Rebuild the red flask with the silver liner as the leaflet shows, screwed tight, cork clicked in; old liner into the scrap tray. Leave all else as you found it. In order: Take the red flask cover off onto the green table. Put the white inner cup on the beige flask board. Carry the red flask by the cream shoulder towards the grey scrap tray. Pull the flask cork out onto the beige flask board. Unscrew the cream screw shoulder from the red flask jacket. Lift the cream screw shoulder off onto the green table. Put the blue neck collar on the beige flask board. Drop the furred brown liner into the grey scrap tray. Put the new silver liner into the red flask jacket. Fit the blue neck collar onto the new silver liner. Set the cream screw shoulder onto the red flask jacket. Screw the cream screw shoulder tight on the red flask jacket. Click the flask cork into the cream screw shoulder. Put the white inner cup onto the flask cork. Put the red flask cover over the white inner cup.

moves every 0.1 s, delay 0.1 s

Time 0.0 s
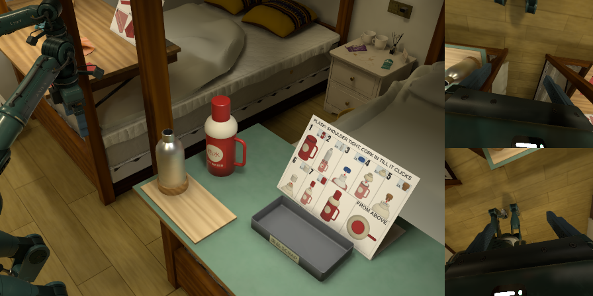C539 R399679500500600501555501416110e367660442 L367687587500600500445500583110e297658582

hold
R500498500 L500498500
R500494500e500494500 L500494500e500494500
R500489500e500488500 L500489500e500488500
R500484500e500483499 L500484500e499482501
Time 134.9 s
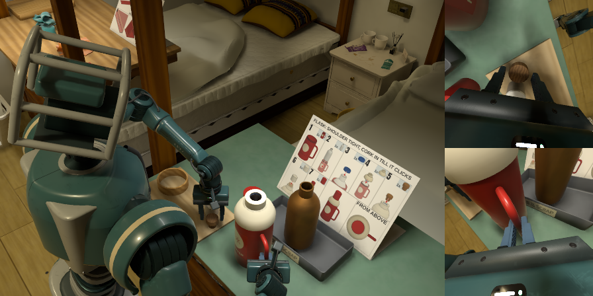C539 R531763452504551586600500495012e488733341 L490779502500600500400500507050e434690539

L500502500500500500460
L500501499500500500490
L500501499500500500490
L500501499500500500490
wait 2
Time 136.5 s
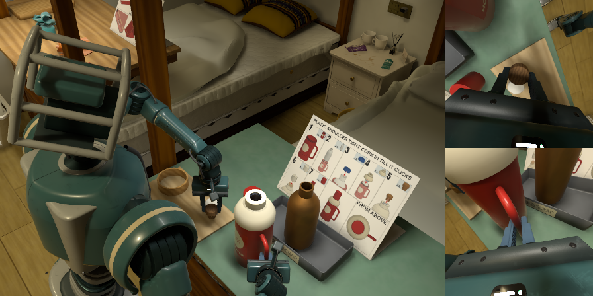C539 R531763452505551586600500495012e488733341 L490768502501600500400501507040e432685541

L503467497e502479502
L507454495
L509449492
L512446489
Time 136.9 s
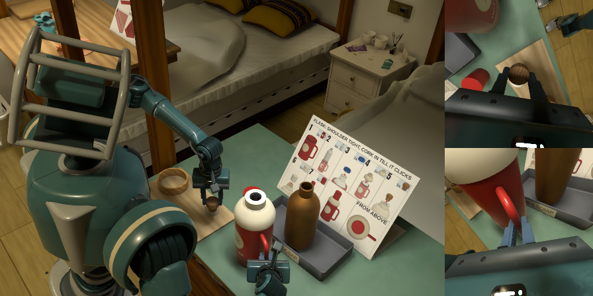C539 R531763452505551586600500495012e488734341 L491756501501600500400501507040e433678542

L514446487
L516448485
L518449483
L520451481
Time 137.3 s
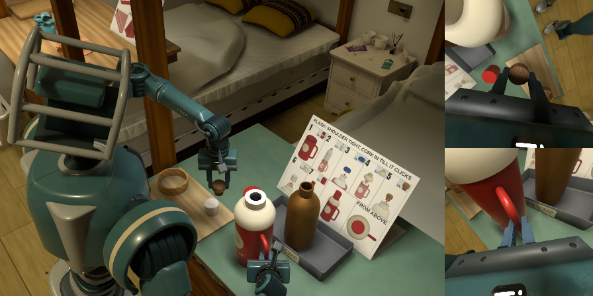C539 R531763452505551586600500495012e488734341 L497733495501600500400501507040e437668539

L523453479
L526457475
L530464472
L534480468
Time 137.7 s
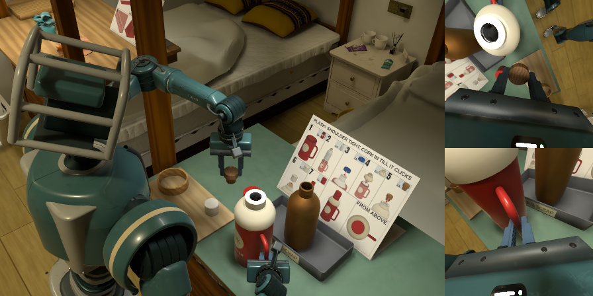C539 R531763452505551586600500495012e488734341 L507713486500600500400500507040e446658531

L535497468
L526512475500500500500
L515521487
L506516496
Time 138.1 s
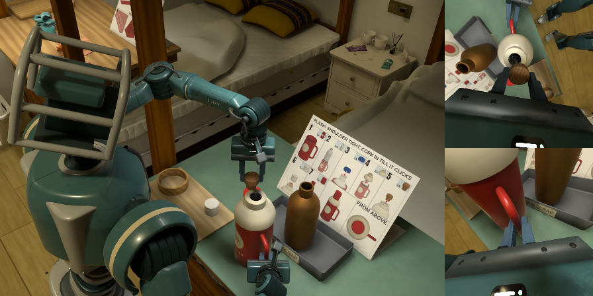C539 R531763452504550586600500495012e488734341 L520710474500600500400500507040e459657517

L502507499
hold
hold
hold
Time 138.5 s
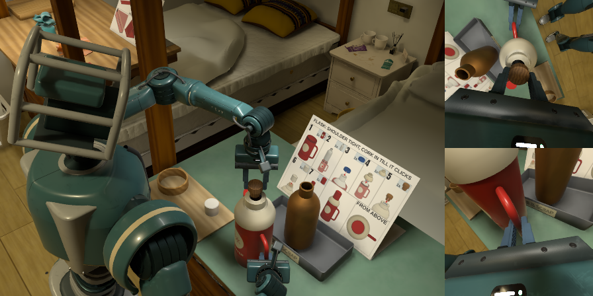C539 R531763452505551586600500495012e488734341 L522714473500600500400500507040e460659515

L501502500
L502505499
L502510499
L501514500
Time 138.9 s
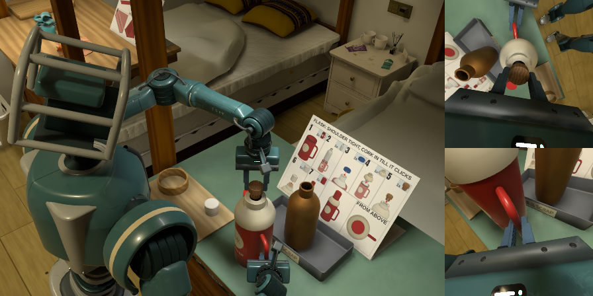C539 R531763452505551586600500495012e488734341 L522715472500600500400500507040e460660515

L500515500
L500513500
L500511500
L500509500
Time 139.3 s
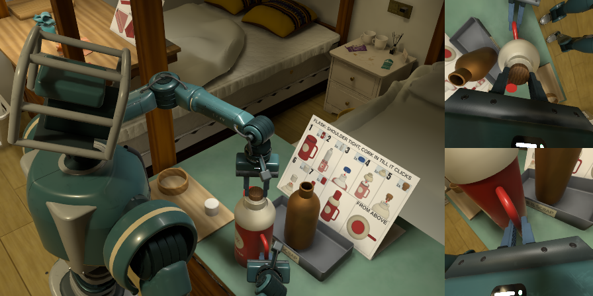C539 R531763452505551586600500494012e488734341 L522721473500600500400500507040e461663515

L500512500
L500515499
L499515499
hold
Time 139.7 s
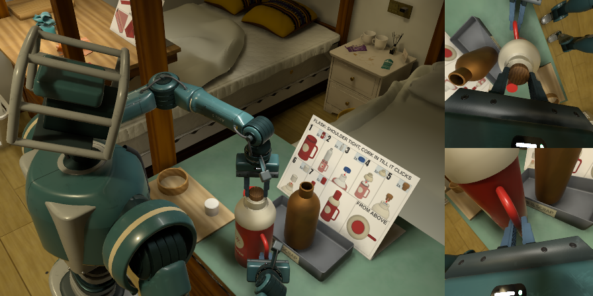C539 R531763452505551586600500494012e488734341 L523721473501600500400501507040e461663515

hold
R500500500 L499510498
L499506498
L499502499
L499498499
hold
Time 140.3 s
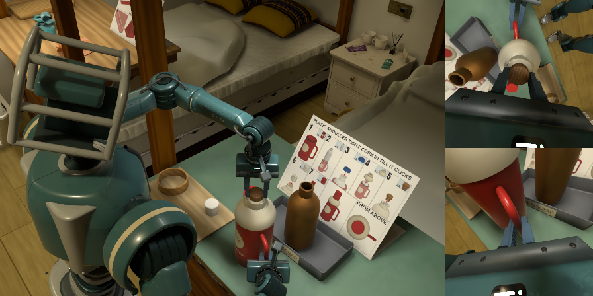C539 R531763452505551586600500494012e488734341 L523721473501600501400501507040e461663515

hold
hold
L499498500500500501515
hold
hold
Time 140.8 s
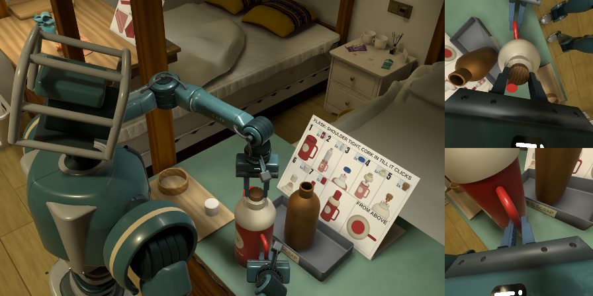C539 R531763452504550586600500495012e488734341 L522721473501600500400501507040e461663515

hold
hold
hold
L500493500500500500515e499494500
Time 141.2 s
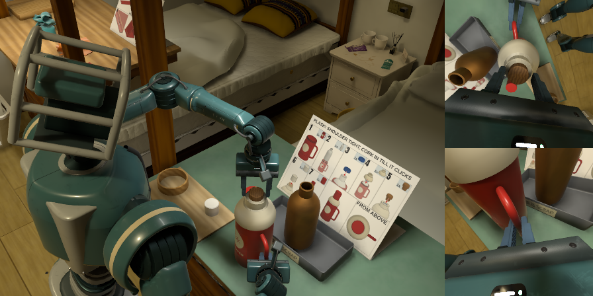C539 R531763452504551586600500495012e488734341 L522721473500600500400500507055e461663515

L499479501e497485500
L492475511
L481484527
L474501538
